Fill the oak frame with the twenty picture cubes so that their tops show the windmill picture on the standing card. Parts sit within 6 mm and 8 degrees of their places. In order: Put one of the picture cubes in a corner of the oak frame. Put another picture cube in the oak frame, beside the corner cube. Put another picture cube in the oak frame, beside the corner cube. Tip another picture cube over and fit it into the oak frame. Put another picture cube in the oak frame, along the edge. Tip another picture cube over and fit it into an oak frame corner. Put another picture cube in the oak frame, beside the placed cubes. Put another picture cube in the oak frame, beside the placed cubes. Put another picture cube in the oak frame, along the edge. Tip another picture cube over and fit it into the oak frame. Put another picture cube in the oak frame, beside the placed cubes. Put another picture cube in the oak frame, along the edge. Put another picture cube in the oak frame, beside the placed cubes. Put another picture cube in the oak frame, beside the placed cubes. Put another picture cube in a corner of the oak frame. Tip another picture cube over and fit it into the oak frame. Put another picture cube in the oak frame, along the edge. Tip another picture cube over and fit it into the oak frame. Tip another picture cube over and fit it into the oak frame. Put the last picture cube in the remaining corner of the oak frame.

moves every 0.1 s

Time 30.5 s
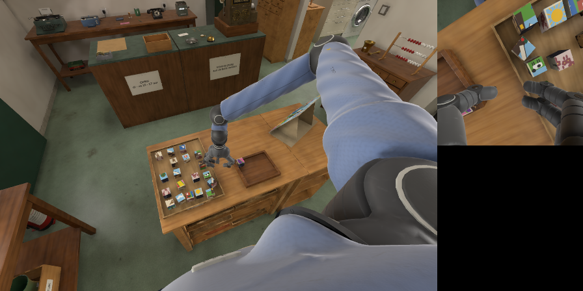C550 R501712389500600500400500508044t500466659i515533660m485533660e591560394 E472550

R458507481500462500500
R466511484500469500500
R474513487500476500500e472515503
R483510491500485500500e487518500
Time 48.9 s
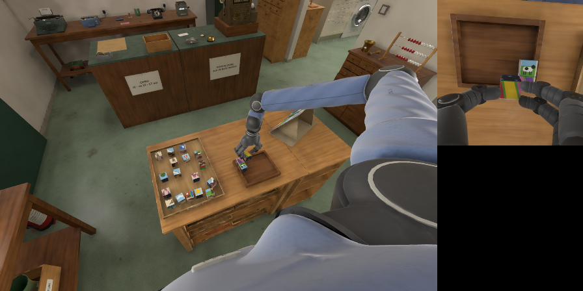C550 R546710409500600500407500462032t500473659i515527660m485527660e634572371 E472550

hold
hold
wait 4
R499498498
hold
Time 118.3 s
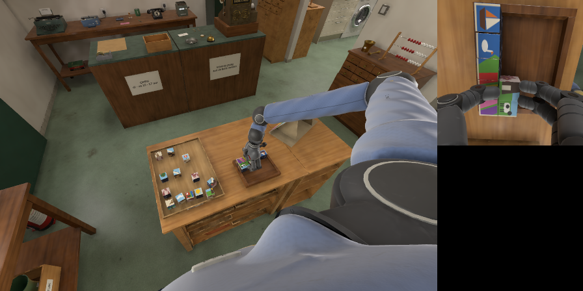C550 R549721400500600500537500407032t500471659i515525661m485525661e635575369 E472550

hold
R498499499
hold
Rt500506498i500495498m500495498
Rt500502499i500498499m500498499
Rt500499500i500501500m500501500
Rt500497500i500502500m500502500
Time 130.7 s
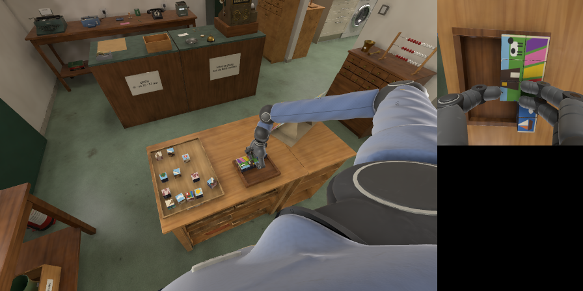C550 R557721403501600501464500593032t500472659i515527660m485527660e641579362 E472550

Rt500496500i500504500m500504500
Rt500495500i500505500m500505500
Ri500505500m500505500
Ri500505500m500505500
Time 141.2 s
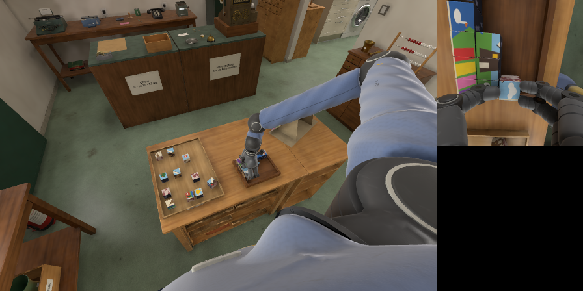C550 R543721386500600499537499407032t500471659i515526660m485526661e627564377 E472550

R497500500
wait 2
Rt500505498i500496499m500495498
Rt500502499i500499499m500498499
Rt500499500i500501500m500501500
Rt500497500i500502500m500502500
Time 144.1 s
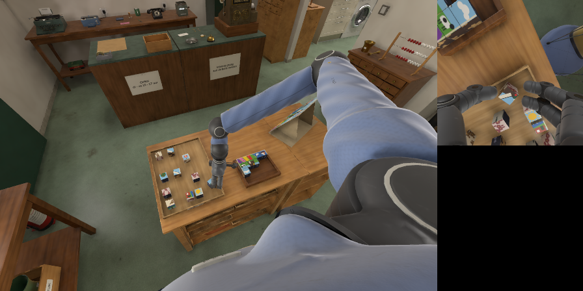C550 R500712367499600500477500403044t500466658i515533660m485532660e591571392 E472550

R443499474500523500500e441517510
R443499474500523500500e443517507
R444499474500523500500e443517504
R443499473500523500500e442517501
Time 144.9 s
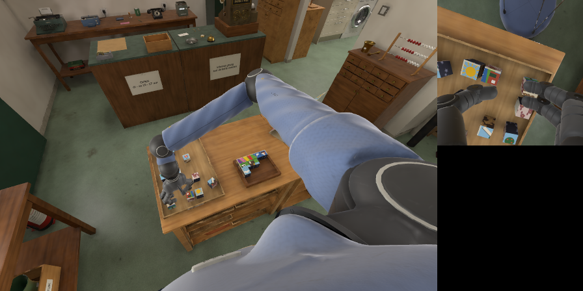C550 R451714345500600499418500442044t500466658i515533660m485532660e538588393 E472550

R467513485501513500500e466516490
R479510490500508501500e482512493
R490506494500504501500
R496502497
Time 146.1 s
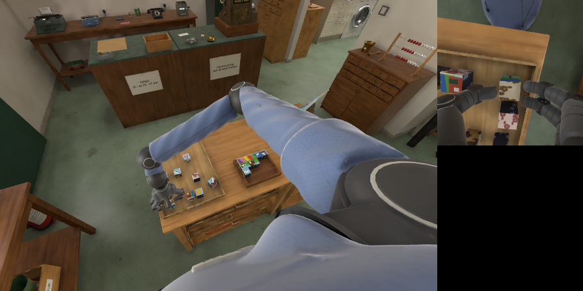C550 R440725341500600500411500454044t500466658i515533660m485532660e527596389 E472550

hold
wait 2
Rt500510500i500491500m500492500
Rt500502500i500499499m500499500
Rt500503499i500498499m500498499
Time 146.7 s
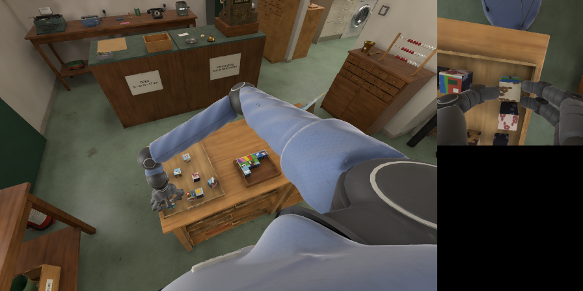C550 R440725341500600500411500454035t500471659i515528660m485529660e527596389 E472550

Rt500498500i500499500m500495500
Rt500499500i500500501m500495500
hold
Rt500501500i500499500m500501500
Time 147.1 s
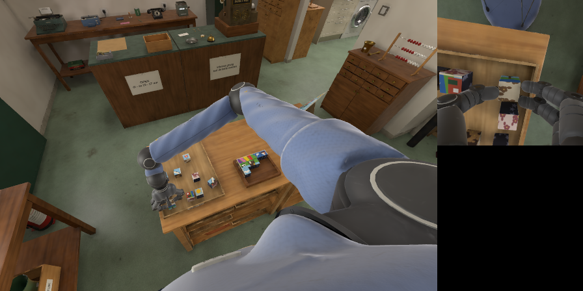C550 R440725341500600500411500454036t500469658i515529661m485526660e527596389 E472550

Rt500503499i500497498m500499499
Rt500504499
Ri500497499m500498499
R499496499m500498500
R499491499
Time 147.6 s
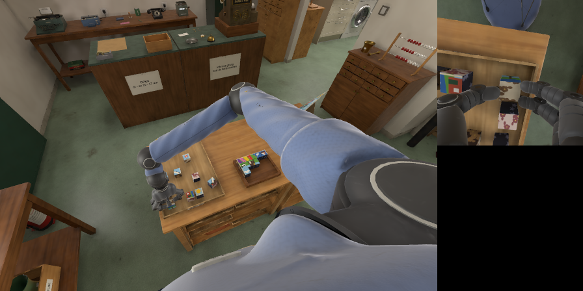C550 R440724341500600500411500454033t500471658i515527659m485526659e527596389 E472550

R500483499501501500500t500503499m500497500
R501473500t500504499i500498500m500496499
R503468504500504500500i500497500e507480508
R507470510500510500500t500505498i500496499m500495498e511475510
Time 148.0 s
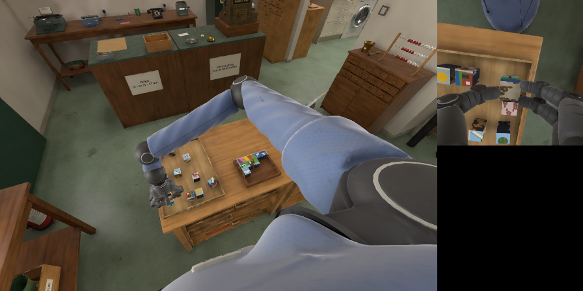C550 R441714342499600501410500457032t500471659i515526660m485526660e529590391 E472550

R512478519500516499500t500506498m500494498e513470511
R517488528499522499500i500495498e523477510
R520494535499528500500m500493498e534490507
R523498539500531500500t500507497
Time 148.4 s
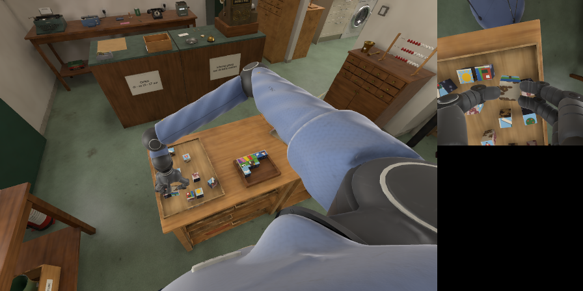C550 R448708354500600500401500490032t500471659i515526660m485526660e539581395 E472550

R524498541498532500500
R525499540495532501500
R525499541491532503500e560510496
R526498542486533507500
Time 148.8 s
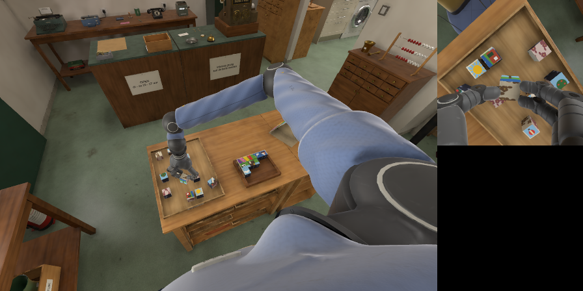C550 R458708372497600493408500539032t500471659i515526660m485525661e561583395 E472550

R527499542484533511500
R527499542484532514500
R526500540484531517500
R526500540486531521500e577513470
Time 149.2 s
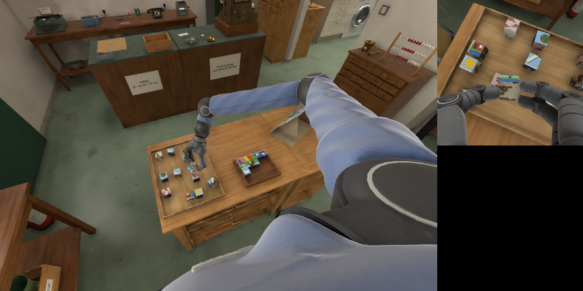C550 R468708388475594477434500575032t500471659i515526660m485525661e593588387 E472550

R526499537489530522500
R525499534492528522500
R523500531494527522500
R522501530497526522500
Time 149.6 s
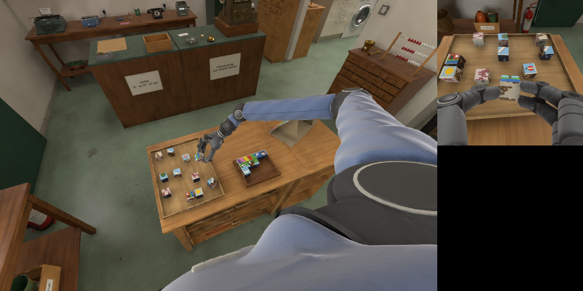C550 R479708407435574484478501597032t500472659i515526660m485525661e621594372 E472550

R520502529500525520500
R519504527501525519500e532517468
R518508527502526518500e523521471
R519513527504526516500
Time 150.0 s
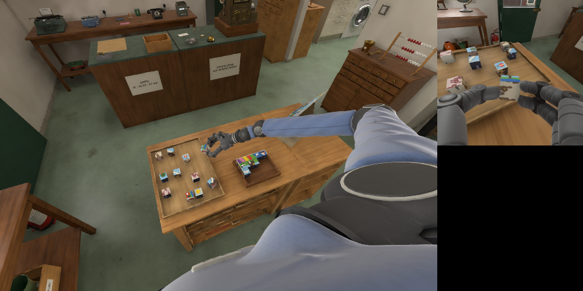C550 R487710422417554512515501599031t500472659i515526660m485525661e635600359 E472550

R516516523505523513500
R512518517504519509500
R507515510503513505500
R502509504502507503500
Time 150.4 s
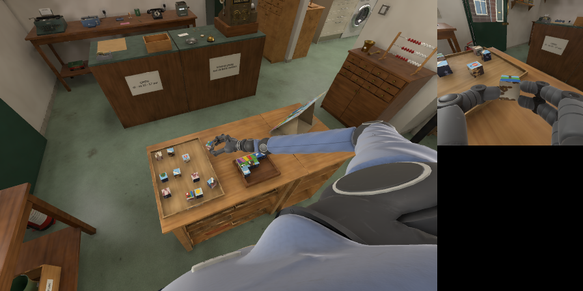C550 R493717432417542537541500591032t500472659i515526660m485525661e636611351 E472550

R499504499502503502500
R498501498
R499499498501501500500
hold
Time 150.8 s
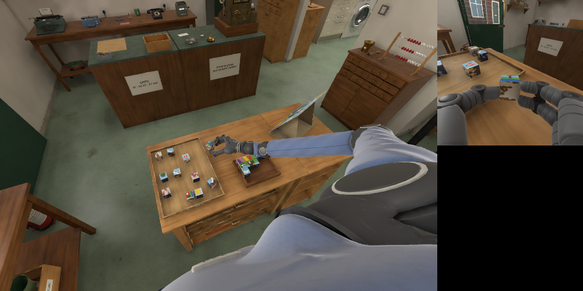C550 R493718432418540540544500590032t500471659i515526660m485525661e636613350 E472550

R499498499500501500500
R499498499
hold
R499504498
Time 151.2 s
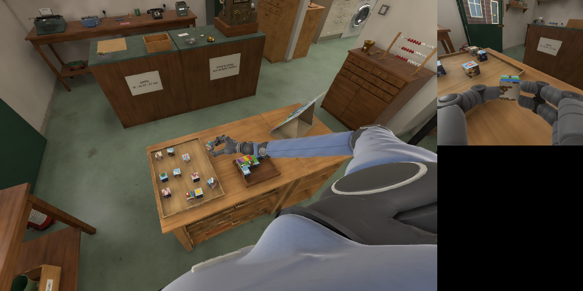C550 R493718432418541541545500590032t500471659i515526660m485525661e636613350 E472550

R498511498
R498515498
R499515499e490509502
R499512499e492507502
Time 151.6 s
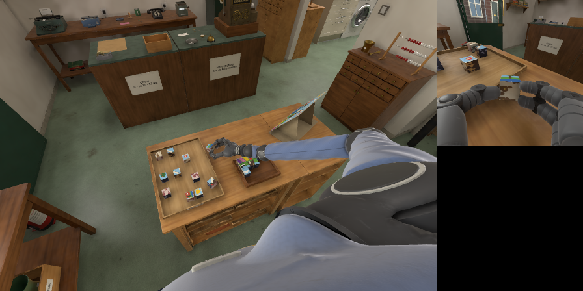C550 R493725432418540541544500590032t500471659i515526660m485525661e633617350 E472550

R500508499
hold
R500499499
hold
hold
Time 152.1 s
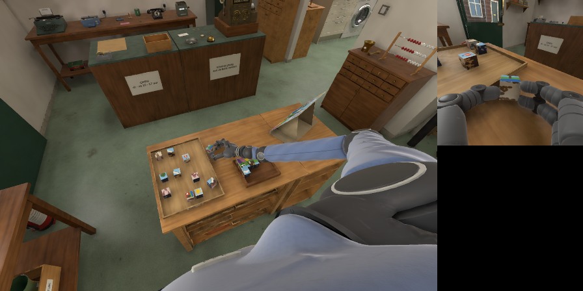C550 R493727432418540541544500590032t500471659i515526660m485525661e632618350 E472550

R499498499499500500500
hold
Rt500504498i500497499m500496498
Rt500501500i500499500m500499500
Rt500499500i500501500m500501500
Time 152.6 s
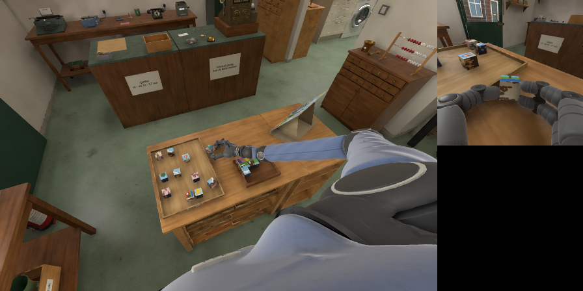C550 R493727432418541540544501590032t500471659i515526660m485525661e632618350 E472550

Rt500497500i500503500m500503500
Rt500496500i500505500m500505500
Rt500492501i500508501m500509500
Rt500493502i500509504m500510503
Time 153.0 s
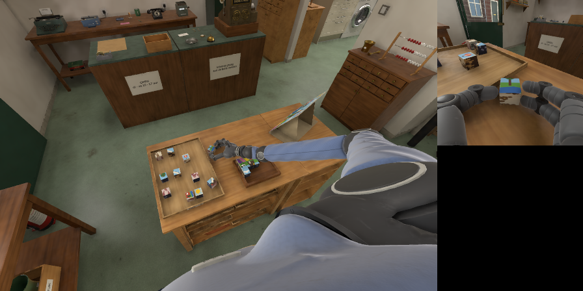C550 R493727432418541540544501590044t500466660i515532661m485532661e632618350 E472550

Rm500507503
hold
hold
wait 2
R500496499
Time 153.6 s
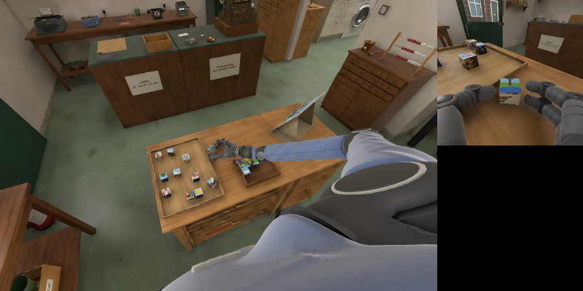C550 R493727432418541540544501590052t500462661i515537664m485537664e632618350 E472550

R500491499
R500484499500499499500
R499474499500497498500
R499470500498493495500
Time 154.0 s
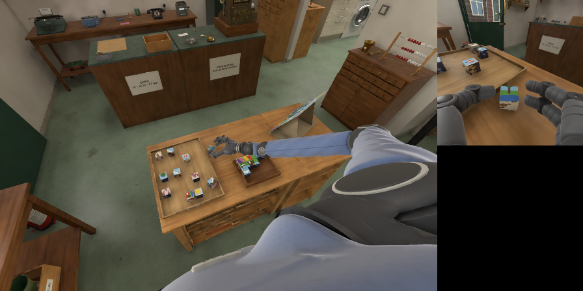C550 R493719432418543537542500591052t500462661i515537664m485537664e635614351 E472550

R498474500496486490500
R499483501496481486500
R499490503496478484500e484481524
R499495502496476482500e475494523
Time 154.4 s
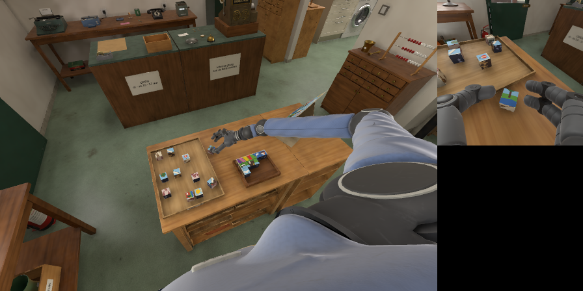C550 R493714432422561512514499599053t500462661i515537664m485537664e633603359 E472550

R498496501498476482500e468500525
R497496501499477483500e462499527
R498496501500478483500
R497496500502477482500
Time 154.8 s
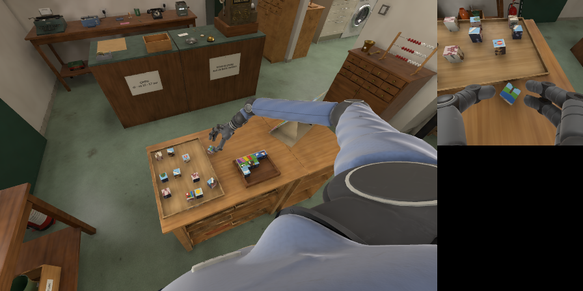C550 R493714432439578489480499598052t500462661i515537664m485537664e620601369 E472550

R496496500505475481500
R495496500507473480500
R495496499509471478500
R495497499512469478500
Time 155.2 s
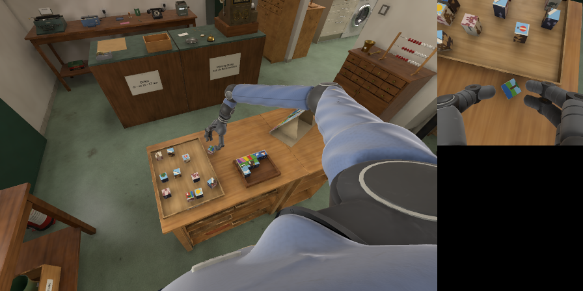C550 R492714432470593481441498581053t500462661i515537664m485537664e600593383 E472550

R496501499515468480500e450480523
R497505498516470483500
R498509498514476487500
R498513497511483491500
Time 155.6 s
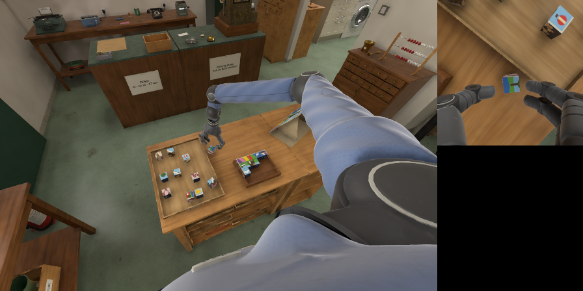C550 R492717432496600495414499551052t500462661i515537664m485537664e585587390 E472550

R499512498507489494500
R499507498504495497500
R499502499502498499500
R500500498
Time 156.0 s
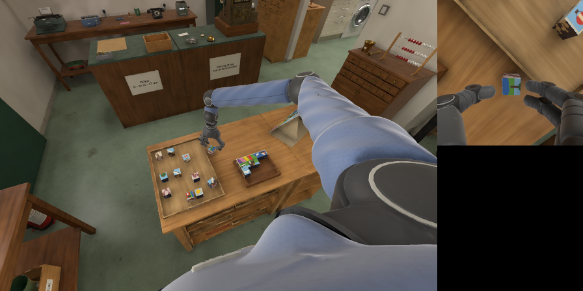C550 R492721432500600500410500544052t500462661i515537664m485537664e582588390 E472550

hold
hold
R500499499
hold
R499500499t500503498i500496496m500496496
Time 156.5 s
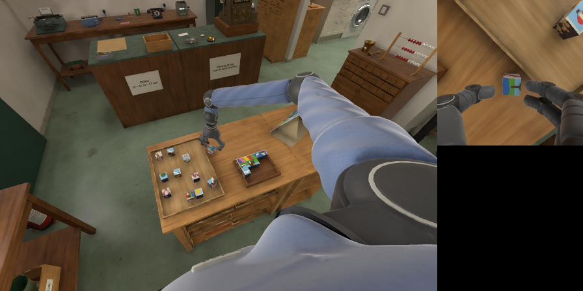C550 R492721432500600500410500544052t500462661i515537664m485537664e582588390 E472550

R498506499500497499500i500499500m500499500
R498512500500495499500t500505498i500498500m500498500
R498511500t500499501i500501500m500501500
R498506499t500501500i500498498m500498498
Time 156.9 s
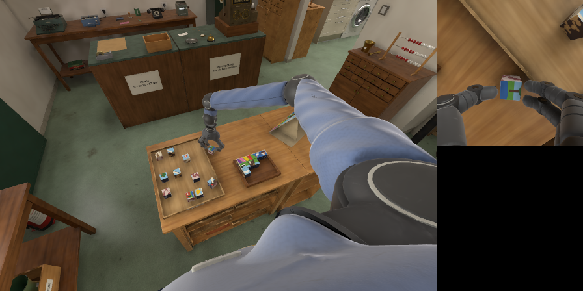C550 R491726432501600500408501540047t500465660i515535663m485535662e579590390 E472550

Rt500503500i500496498m500496498
R500499499t500505498i500495498m500495498
Rt500504498
Rt500498499i500501499m500501499
hold
Ri500502500m500502500
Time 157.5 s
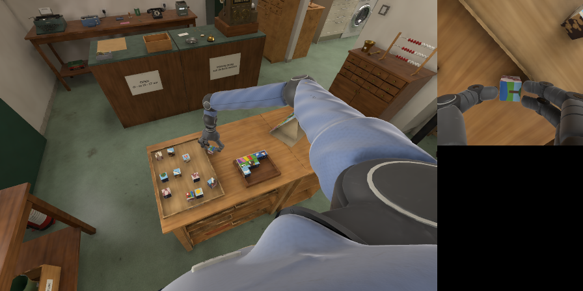C550 R491726432501600500408501540044t500466658i515532660m485532660e578590390 E472550

hold
R499497499
hold
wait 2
Rt500510500i500491500m500492500
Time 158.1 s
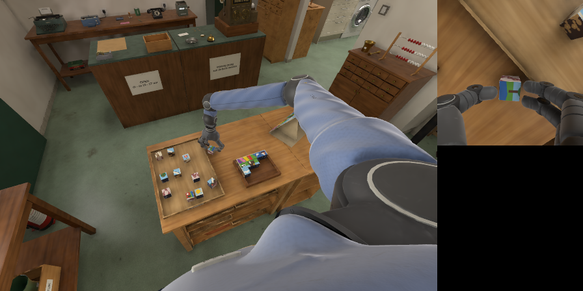C550 R491726433501600500408501540044t500466658i515532660m485532660e578590390 E472550

Rt500503500i500499500m500499500
Rt500504499i500498499m500498499
Rt500498500i500495500m500495500
Rt500498500i500495500m500495500
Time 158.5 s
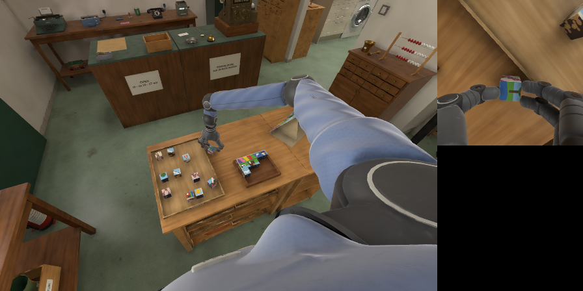C550 R491726433501600500408501540034t500470658i515527660m485527660e578590390 E472550

Ri500495500
Ri500501500m500495500
Rt500502500i500499500m500499500
Rt500504499i500497499m500498499
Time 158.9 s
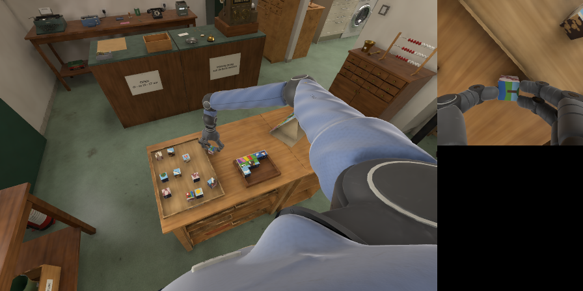C550 R491726433501600500408501540033t500469659i515525660m485524660e578590390 E472550

Ri500497499
Rt500505499i500496499m500497499
Rm500496499
R500496498t500506498
R500491498i500495498m500495498
R503482498501497500500t500508497i500494498m500494498e506489502
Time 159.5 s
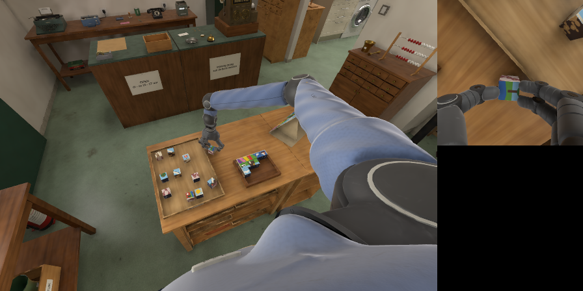C550 R491725432501600500408501540032t500470659i515524660m485524660e579590390 E472550

R508471495500491500500
R517466492500484500500
R528468489500476500500
R538476485499467500500
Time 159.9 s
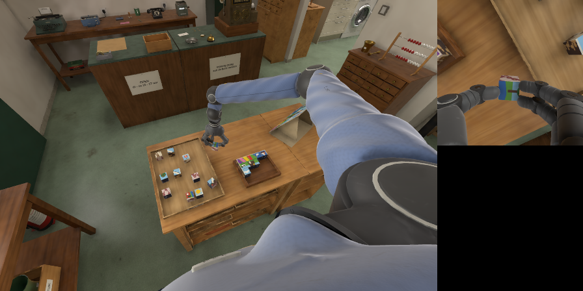C550 R497714430500600501403500522032t500470659i515524661m485524660e591580390 E472550

R545486484499461500500e539480492
R549494483500458499500e540482489
R548497482500457499500e539485487
R548499481499457500500e539486485
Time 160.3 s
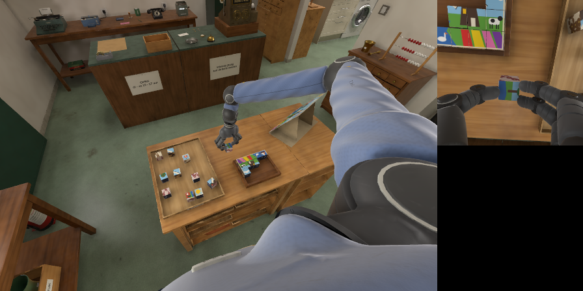C550 R520709423500600501411501454032t500470659i515524661m485524660e609571385 E472550

R548499482499457500500
R549498482500457499500
R549498482500458499500
R547498483499459500500
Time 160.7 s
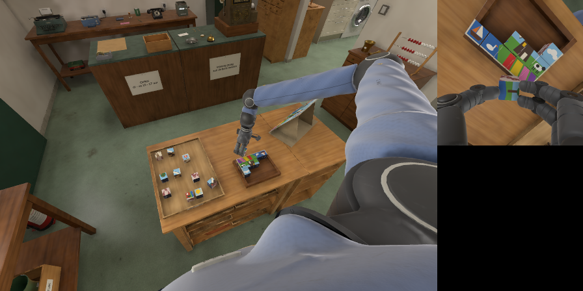C550 R541708415500600501458501409032t500470659i515524661m485524660e627566377 E472550

R547499483499459500500e533488479
R544499483500460500500
R539498485500465500500
R533499487500471499500
